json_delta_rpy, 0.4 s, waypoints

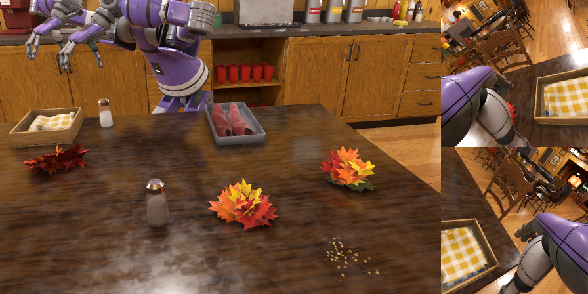R 483 -115 1003, 11 0 -99, 98 -15 11, 96, tips 15 -12 123, 21 106 124, 4 106 125, -13 106 122. L 514 130 1003, 10 -4 -99, -95 28 -11, 96, tips 15 12 123, 21 -105 124, 4 -106 125, -13 -106 121. Base. Camera 1197 1151 1258, -74 -51 -44, -56 83 0

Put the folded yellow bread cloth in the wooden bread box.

{"right": {"position": {"x": -8.8, "y": -31.3, "z": 21.8}, "rotation": {"roll": -0.9, "pitch": -1.2, "yaw": 6.9}, "thumb": {"thumb_x": 0.1, "thumb_y": -0.3, "thumb_z": -0.1}, "index": {"index_x": 0.0, "index_y": 0.5, "index_z": 0.4}, "middle": {"middle_x": 0.0, "middle_y": -0.1, "middle_z": 0.2}, "ring": {"ring_x": -0.1, "ring_y": 0.2, "ring_z": -0.1}}, "left": {"position": {"x": -33.9, "y": 26.5, "z": 22.6}, "rotation": {"roll": 0.4, "pitch": -1.4, "yaw": 12.4}, "thumb": {"thumb_x": 0.1, "thumb_y": 0.3, "thumb_z": -0.1}, "index": {"index_x": -0.1, "index_y": 0.2, "index_z": 0.1}, "middle": {"middle_x": 0.0, "middle_y": -0.2, "middle_z": -0.1}, "ring": {"ring_x": 0.0, "ring_y": -0.6, "ring_z": -0.3}}, "base": {"forward": -0.1, "left": 0.2, "turn_left": 0.0}}
